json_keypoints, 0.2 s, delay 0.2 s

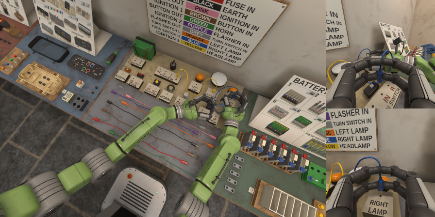R 806 -246 94, 98 18 -5, 18 -98 0, 0, tips 19 -7 131, 18 5 131, -18 11 130, -18 -11 130. L 684 -174 129, 62 -78 -4, -78 -62 0, 0, tips 19 7 131, 18 -5 131, -18 -12 130, -18 11 130. Base. Camera 359 -88 790, 29 16 -94, 46 -89 -1
{"right": {"points": [688.1, -267.5, 99.9, 804.1, -235.8, 94.1, 807.7, -255.4, 94.1], "thumb": [18.8, -6.6, 130.8], "index": [18.4, 5.0, 131.4], "middle": [-18.4, 11.3, 130.0], "ring": [-18.4, -11.5, 129.9]}, "left": {"points": [609.0, -79.7, 133.6, 675.8, -179.8, 128.7, 691.4, -167.4, 128.6], "thumb": [18.5, 7.3, 131.2], "index": [18.4, -4.7, 131.2], "middle": [-18.4, -12.0, 130.1], "ring": [-18.4, 10.7, 129.8]}, "base": [0.0, 0.0, 0.000]}

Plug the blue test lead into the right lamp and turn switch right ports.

{"right": {"points": [689.2, -265.3, 97.8, 805.4, -234.6, 91.9, 808.9, -254.2, 91.8], "thumb": [18.8, 10.1, 118.0], "index": [18.4, -21.0, 109.4], "middle": [-18.4, -12.2, 113.3], "ring": [-18.4, 12.0, 113.4]}, "left": {"points": [608.2, -79.4, 133.5, 674.9, -179.5, 128.5, 690.6, -167.0, 128.5], "thumb": [18.5, -9.8, 117.7], "index": [18.4, 21.2, 109.3], "middle": [-18.4, 11.6, 113.4], "ring": [-18.4, -12.6, 113.3]}}
